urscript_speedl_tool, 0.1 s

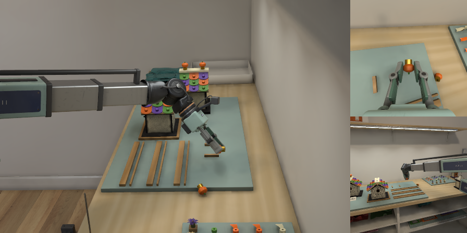R 104 630 1339, 60 74 -31, -25 -20 -95, 26. Base. Camera 730, -2 36 93, 100 5 0

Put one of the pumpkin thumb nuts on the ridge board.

speedl(in_tool([0.027, -0.098, -0.166, -0.15, -0.04, -1.16]), a=5)
rq_move(212)
set_base([0.000, 0.000, 0.00])
